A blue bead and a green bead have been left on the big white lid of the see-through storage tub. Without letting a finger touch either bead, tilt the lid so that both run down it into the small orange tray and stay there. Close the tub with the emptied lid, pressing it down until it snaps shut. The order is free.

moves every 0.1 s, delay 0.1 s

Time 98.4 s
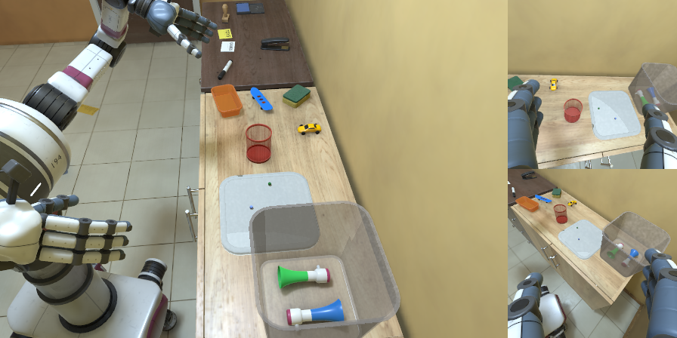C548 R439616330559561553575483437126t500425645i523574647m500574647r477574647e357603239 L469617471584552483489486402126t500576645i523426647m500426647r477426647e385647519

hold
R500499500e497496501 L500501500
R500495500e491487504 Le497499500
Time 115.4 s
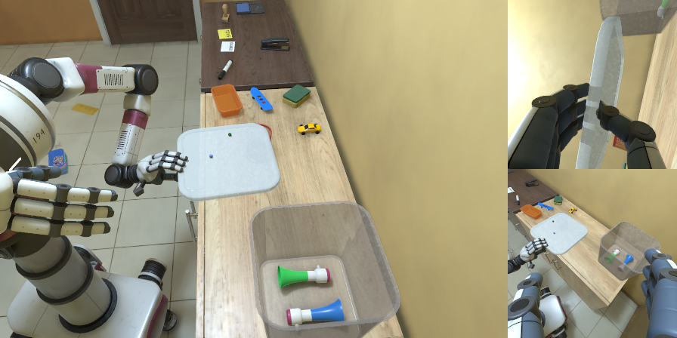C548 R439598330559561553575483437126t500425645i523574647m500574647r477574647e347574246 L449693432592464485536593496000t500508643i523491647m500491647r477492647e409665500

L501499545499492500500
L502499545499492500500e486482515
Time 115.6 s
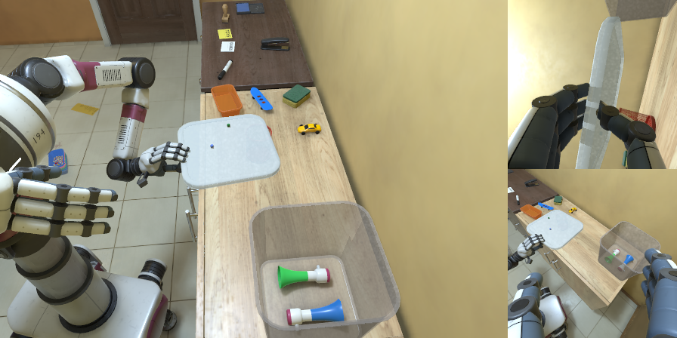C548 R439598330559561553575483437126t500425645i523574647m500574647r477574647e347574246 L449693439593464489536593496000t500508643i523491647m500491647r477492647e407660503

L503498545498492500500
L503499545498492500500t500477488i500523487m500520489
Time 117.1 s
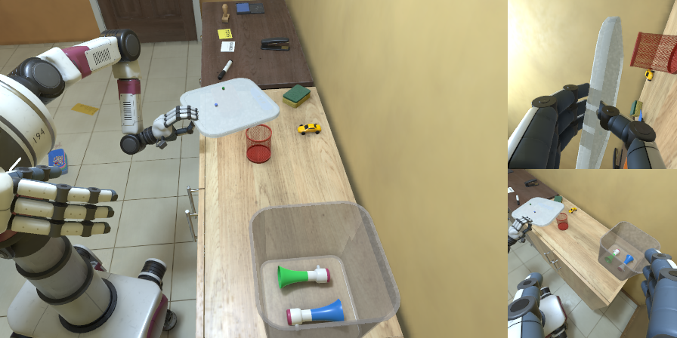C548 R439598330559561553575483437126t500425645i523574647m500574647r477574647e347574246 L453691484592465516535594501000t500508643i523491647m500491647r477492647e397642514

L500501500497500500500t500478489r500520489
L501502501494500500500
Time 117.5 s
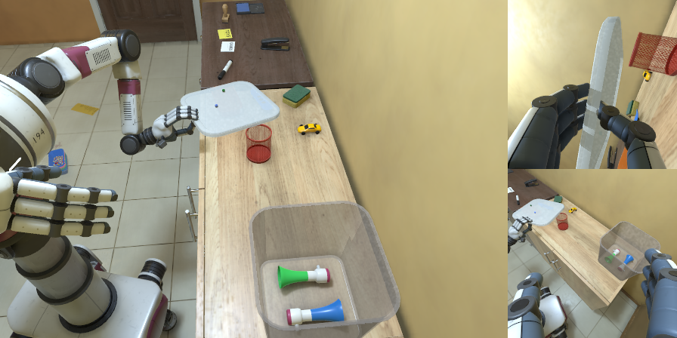C548 R439598330559561553575483437126t500425645i523574647m500574647r477574647e347574246 L453692485592467519535594495000t500508644i523491647m500491647r477492647e398643514

L500498504490500501500
L500496504490501501500
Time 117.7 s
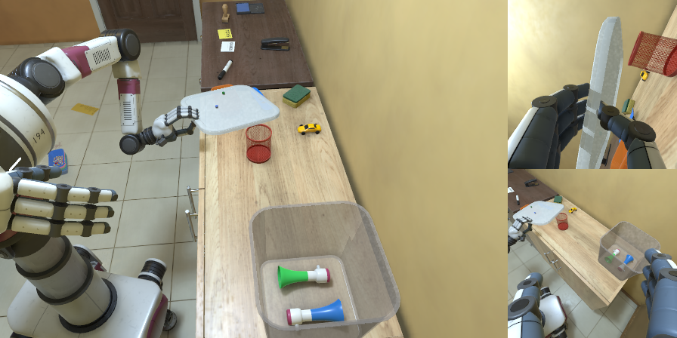C548 R439598330559561553575483437126t500425645i523574647m500574647r477574647e347574246 L453692485593469521534593489000t500508644i523491647m500491647r477492647e397642514

L500494504491500501500
L501492504493500500500
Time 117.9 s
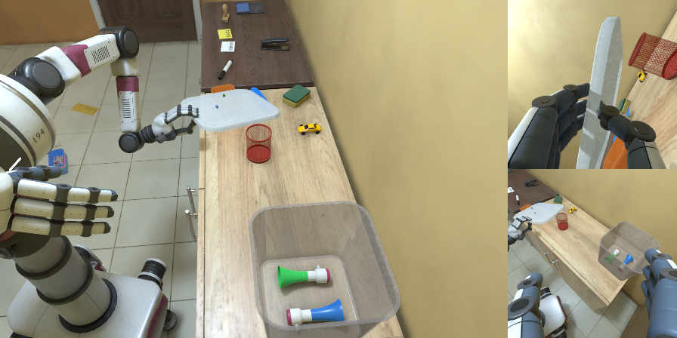C548 R439598330559561553575483437126t500425645i523574647m500574647r477574647e347574246 L453691486593471523533593483000t500508644i523491647m500491647r477492647e397641515

L501491503493500500500
L500490504494500500500
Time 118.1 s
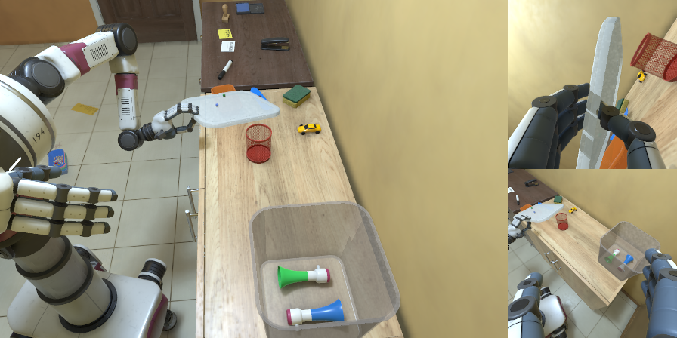C548 R439598330559561553575483437126t500425645i523574647m500574647r477574647e347574246 L453689487593473525532592477000t500508644i523491647m500491647r477492647e396639515

L500489504495500500500
L500488504495500500500
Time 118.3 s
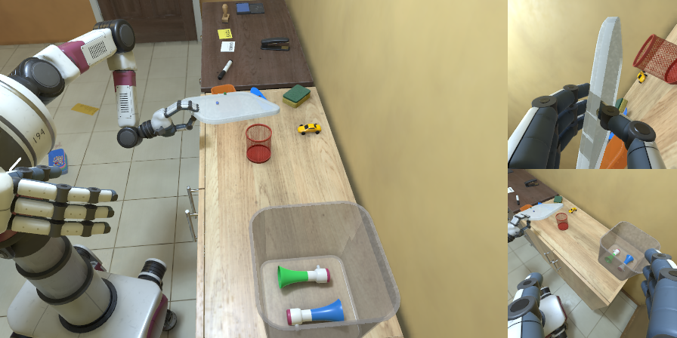C548 R439598330559561553575483437126t500425645i523574647m500574647r477574647e347574246 L453687488593475526532591473000t500508644i523491647m500491647r477492647e394636516

L500489503495500500500
L500489504495500500500
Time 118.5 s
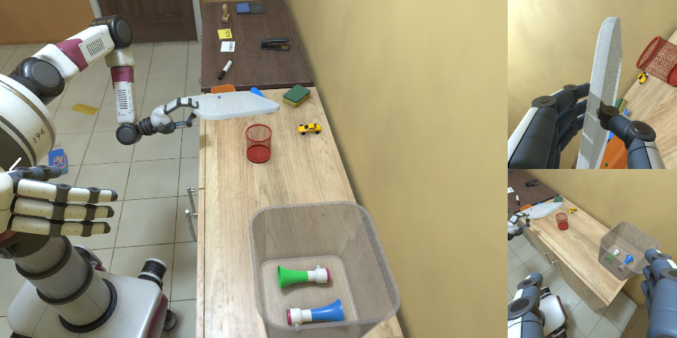C548 R439598330559561553575483437126t500425645i523574647m500574647r477574647e347574246 L453685489593476527532590469000t500508644i523491647m500491647r477492647e393633517

L501489504496500500500
L501489505496500500500t500478490i500523486m500520489r500521489
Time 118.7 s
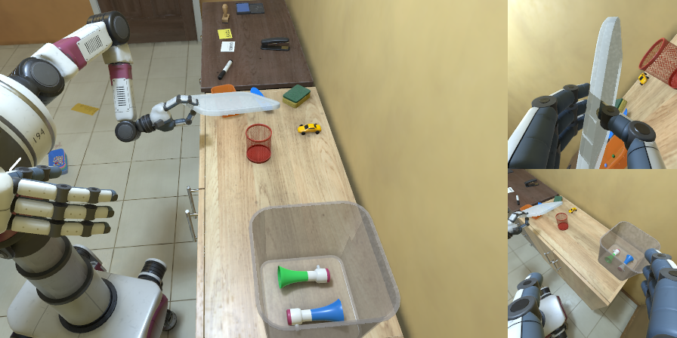C548 R439598330559561553575483437126t500425645i523574647m500574647r477574647e347574246 L453683490593478528531589466000t500508644i523491647m500491647r477492647e391631518

L500489505495500500500
L500490504495500500500
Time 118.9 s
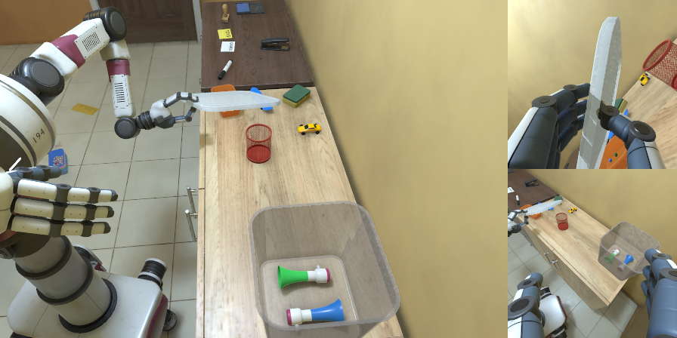C548 R439598330559561553575483437126t500425645i523574647m500574647r477574647e347574246 L453681491593479529531588463000t500509644i523491647m500492647r477492647e389628518

L500490505495500500500
L500491505495500500500
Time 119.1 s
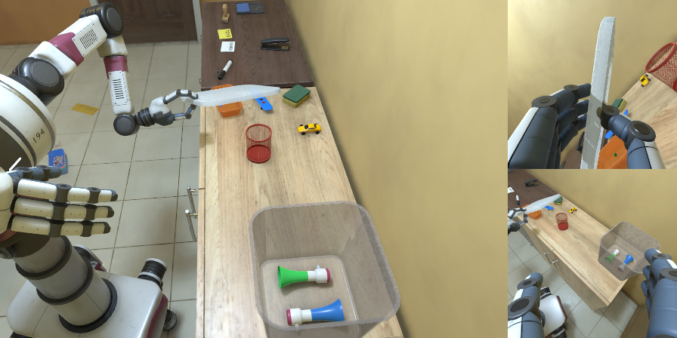C548 R439598330559561553575483437126t500425645i523574647m500574647r477574647e347574246 L453678492594481530531586459000t500509644i523492646m500492646r477493647e387626519

L500491504496500500500
Re500500500 L501493503497501500500e497490500
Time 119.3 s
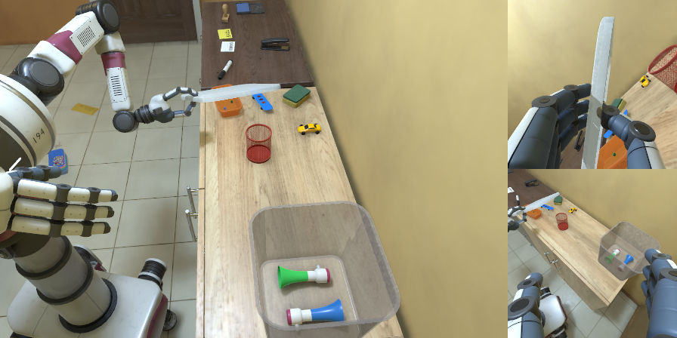C548 R439598330559561553575483437126t500425645i523574647m500574647r477574647e347574246 L453677493594482530531585456000t500509645i523492646m500492646r477493647e385623519

L501495502
L500498501499500500500
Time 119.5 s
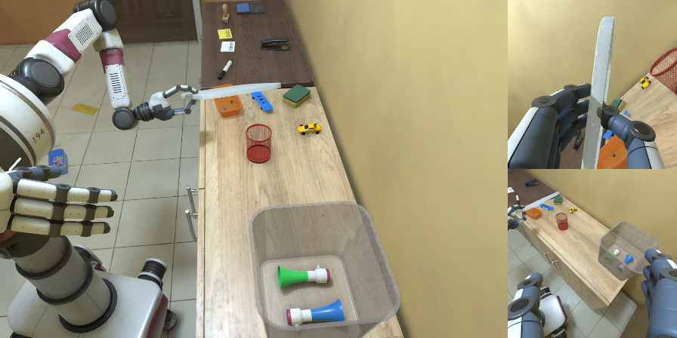C548 R439598330559561553575483437126t500425645i523574647m500574647r477574647e347574246 L454675493594483530530584454000t500509645i523492646m500492646r477493647e384621519

hold
hold
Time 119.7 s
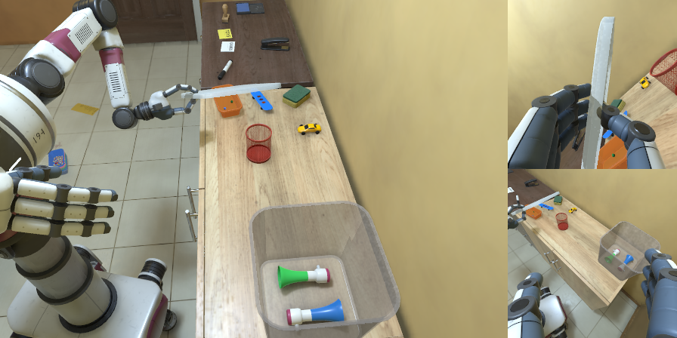C548 R439598330559561553575483437126t500425645i523574647m500574647r477574647e347574246 L454675493594483530530583454000t500509645i523492646m500492646r477493647e384620519

L501499494501500499500
L503498487502501499500
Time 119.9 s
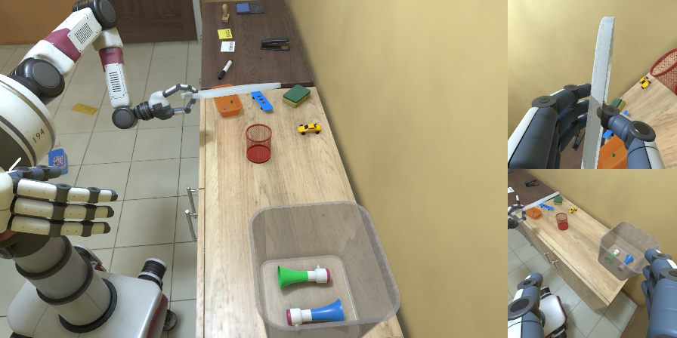C548 R439598330559561553575482437126t500425645i523574647m500574647r477574647e347574246 L454675493594483530530583454000t500509645i523492646m500492646r477493647e384620519

L506496478503502499500
L508495470504502499500
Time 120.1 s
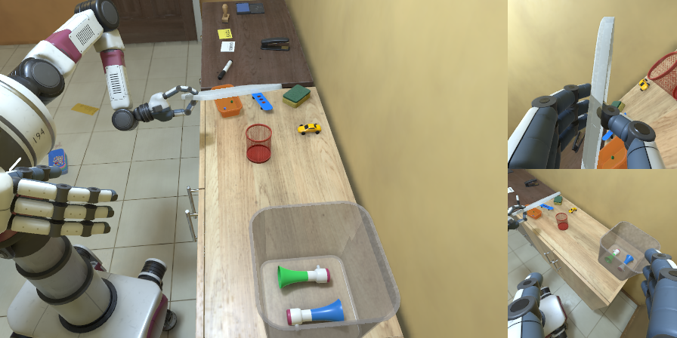C548 R439598330559561553575483437126t500425645i523574647m500574647r477574647e347574246 L454674490594482529530584455000t500509645i523492646m500492646r477493647e385621519

L513494464505503499500
L518493460506504499500
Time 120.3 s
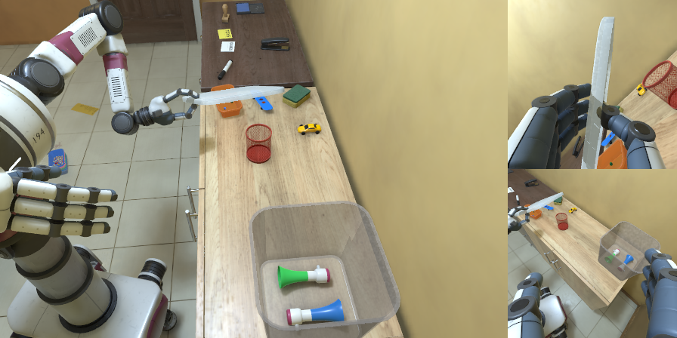C548 R439598330559561553575482437126t500425645i523574647m500574647r477574647e347574246 L456673483594481527530585457000t500509645i523492646m500492646r477493647e387624519

L523492458506504499500
L526492457506504499500
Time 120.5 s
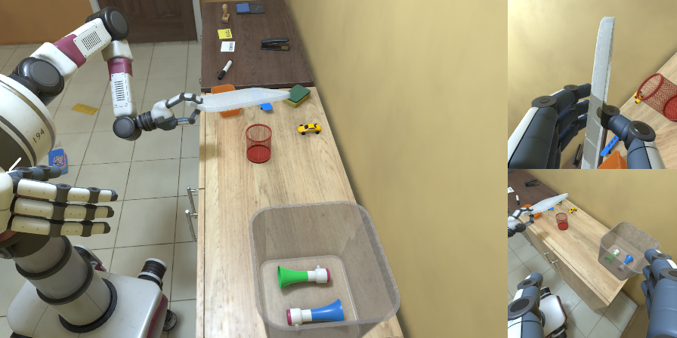C548 R439598330559561553575482437126t500425645i523574647m500574647r477574647e347574246 L461672474595479524529587460000t500509645i523492646m500492646r477493647e391629518

L525492454507504498500
L522491450507504498500
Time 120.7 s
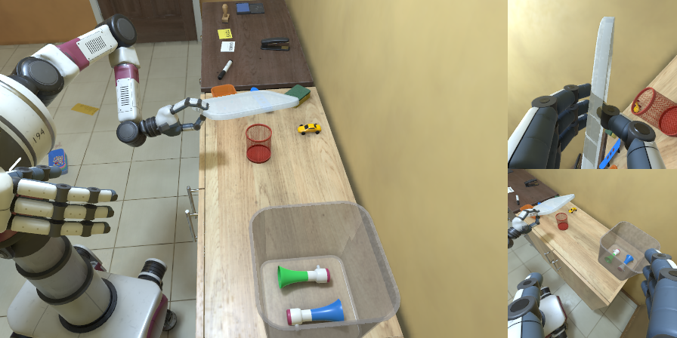C548 R439598330559561553575482437126t500425645i523574647m500574647r477574647e347574246 L466670465595478521529588463000t500509645i523492646m500492646r477493647e396634516

L517492447506504499500e529532481
L512492445506504499500
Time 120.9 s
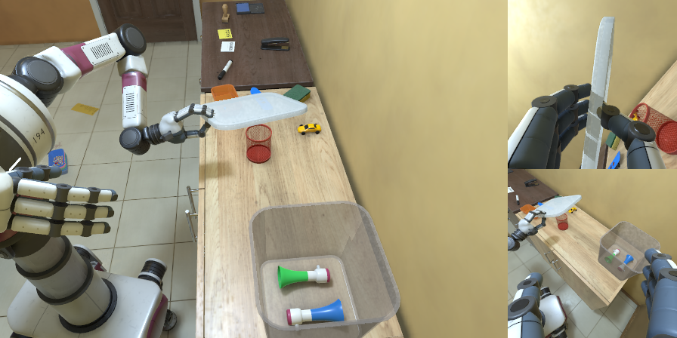C548 R439598330559561553575482437126t500425645i523574647m500574647r477574647e347574246 L470668454595476517529590467000t500509645i523492646m500492646r477493647e403640513

L506493446506504498500
L502492448506504498500
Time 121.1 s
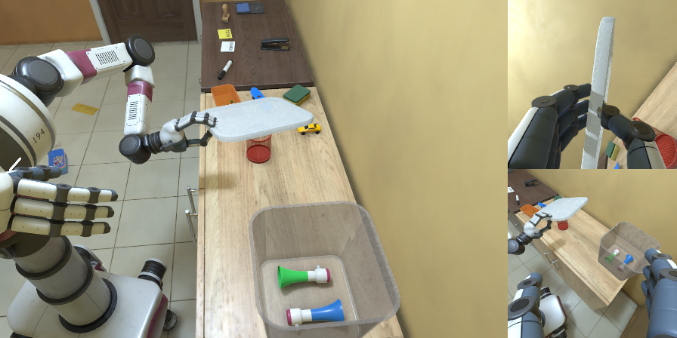C548 R439598330559561553575482437126t500425645i523574647m500574647r477574647e347574246 L472667442596474514529591470000t500509645i523492646m500492646r477493647e409647508

L499492451506504498500
L497492453506504498500
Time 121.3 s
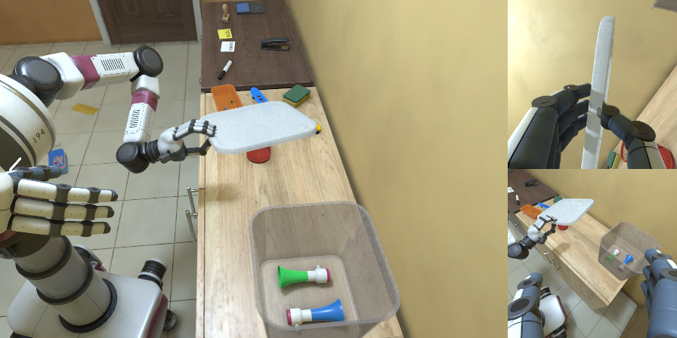C548 R439598330559561553575482437126t500425645i523574647m500574647r477574647e347573246 L473665431596473510529592473000t500509645i523492646m500492646r477493647e415653502

L500493454506504498500e521521472
L506493455506504498500e521518470
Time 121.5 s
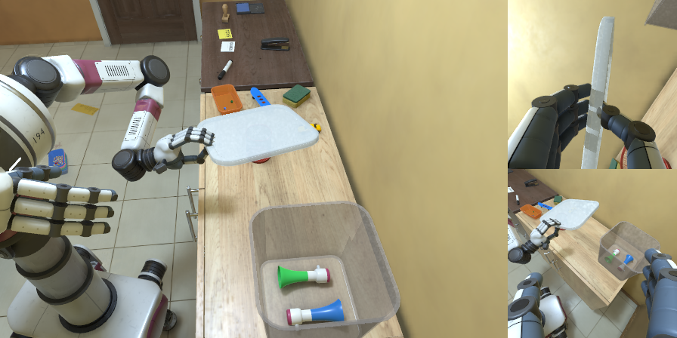C548 R439598330559561553575482437126t500425645i523574647m500574647r477574647e347573246 L472663421596471506529592476000t500509645i523492646m500492646r477493647e421658496

L510492454506504497500e522515469
L512492453507504497500
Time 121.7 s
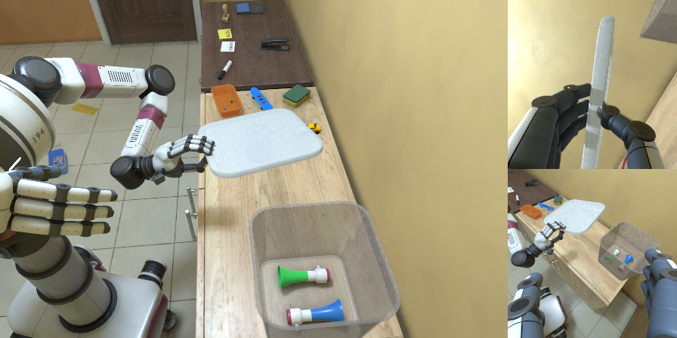C548 R439598330559561553575482437126t500425645i523574647m500574647r477574647e347573246 L474662412595470503530593479000t500509645i523492646m500492646r477493647e425662489

L512493453506505498500
L512494453506505498500
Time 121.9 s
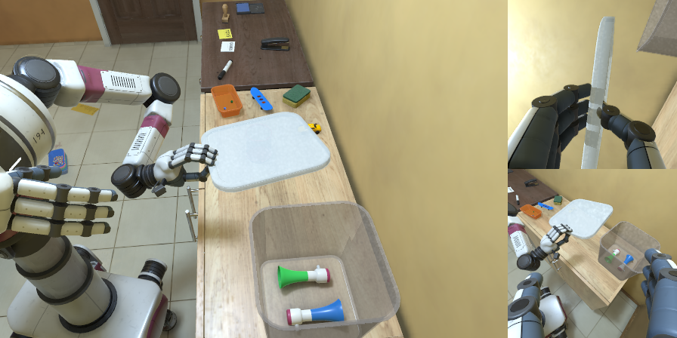C548 R439598330559561553575482437126t500425645i523574647m500574647r477574647e347574246 L476660401595468499532593483000t500509645i523492646m500492646r477493647e430665482

L512495453505504498500e518506465
L513496452505504498500e516507464
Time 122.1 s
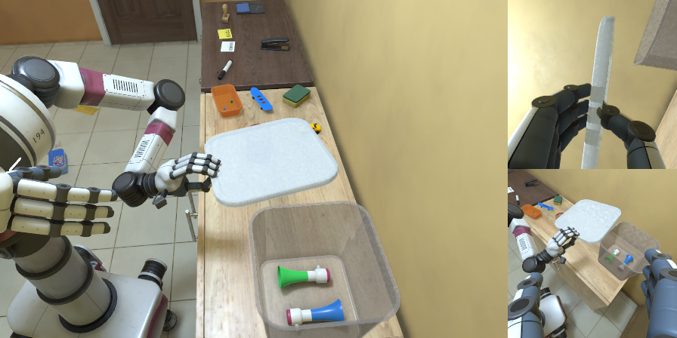C548 R439598330559561553575482437126t500425645i523574647m500574647r477574647e347574246 L478659394594467495532593485000t500509645i523492646m500492646r477493647e435666474

L513499452504504498500e515505463
L514501451504505499500e513504462
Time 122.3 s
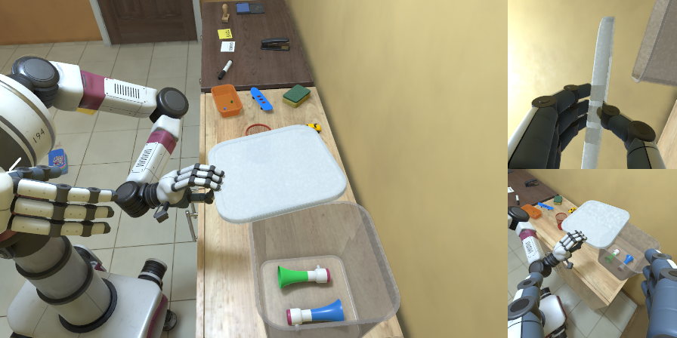C548 R439598330559561553575482437126t500425645i523574647m500574647r477574647e347573246 L481658381593465491534593488000t500509645i523492646m500492646r477493647e438668466

L514503450503505499500
L514505450503505499500
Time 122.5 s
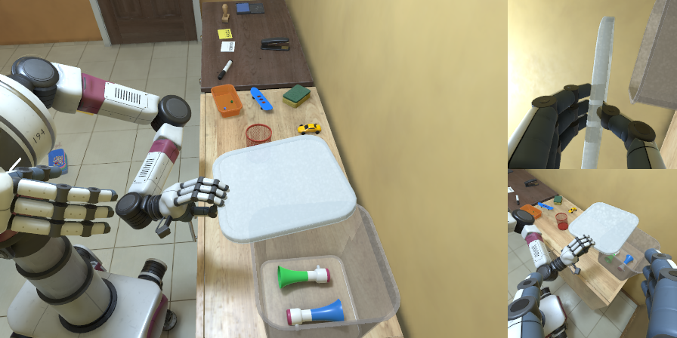C548 R439598330559561553575482437126t500425645i523574647m500574647r477574647e347574246 L484659371593465487534593489000t500509645i523492646m500492646r477493647e441669458

L514505450503505499500
L514505451503504499500e505501461
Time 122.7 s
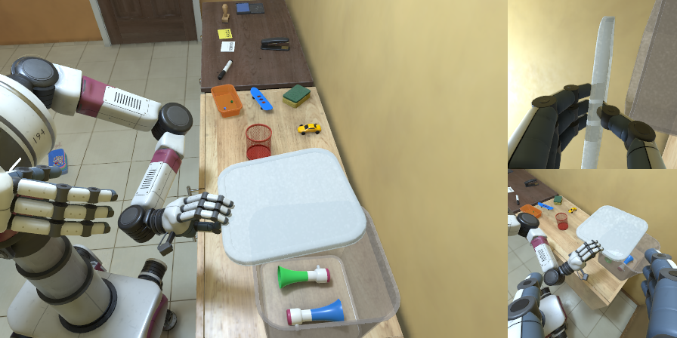C548 R439598330559561553575482437126t500425645i523574647m500574647r477574647e347574246 L487660360592464484535593490000t500509645i523492646m500492646r477493647e443669449

L513505457502504499500e502502466
L510505465502504499500
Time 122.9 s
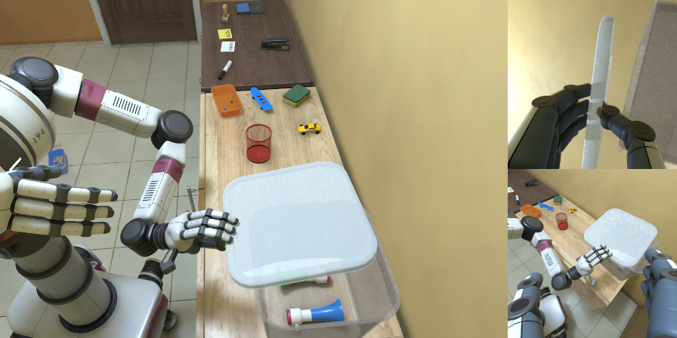C548 R439598330559561553575482437126t500425645i523574647m500574647r477574647e347574246 L490660349591463481535593490000t500509645i523492646m500492646r477493647e444669441

L508503475
L505502483501502500500
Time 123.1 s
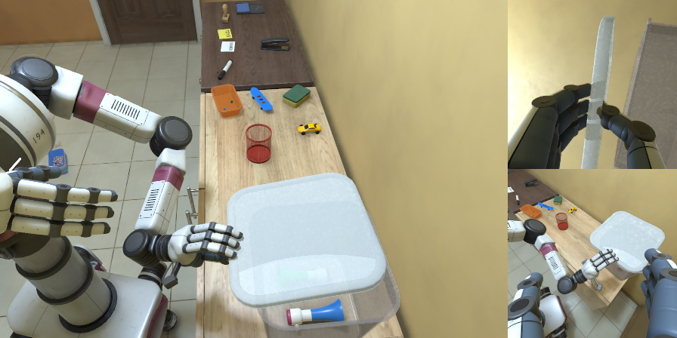C548 R439598330559561553575482437126t500425645i523574647m500574647r477574647e347574246 L492661342590463478536593491000t500509645i523492646m500492646r477493647e445669434

L503501491
L501501497
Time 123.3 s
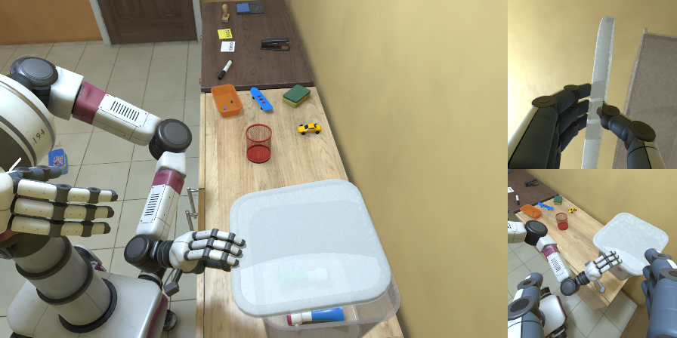C548 R439598330559561553575482437126t500425645i523574647m500574647r477574647e347574246 L493662339590463478536593491000t500509645i523492646m500492646r477493647e445669431

hold
hold
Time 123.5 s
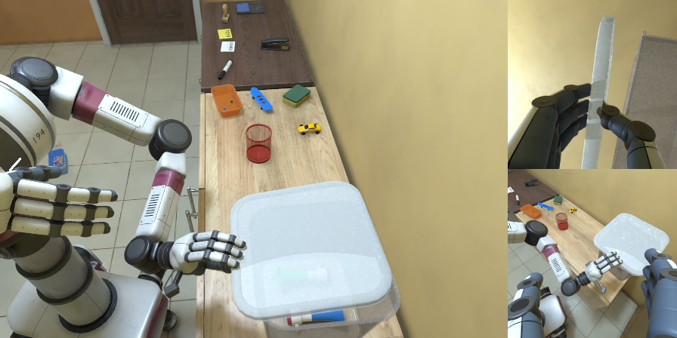C548 R439598330559561553575482437126t500425645i523574647m500574647r477574647e347574246 L493662339590463477536593491000t500509645i523492646m500492646r477493647e445669430

L499502500501500501500
L499505500501500503500
L498509500502499504500
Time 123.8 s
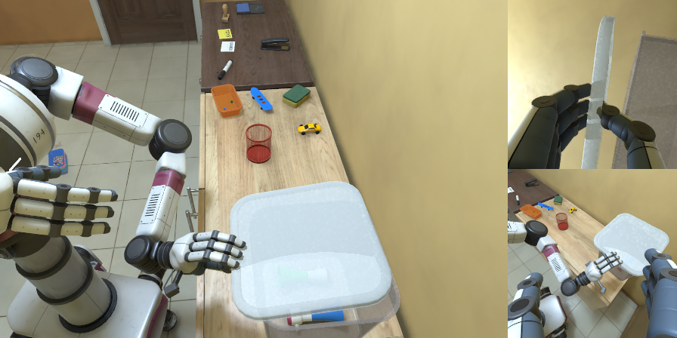C548 R439598330559561553575483437126t500425645i523574647m500574647r477574647e347574246 L493662339590464477535593491000t500509645i523492646m500492646r477493647e445669430

L498511500503499505500
L498512499502499505500
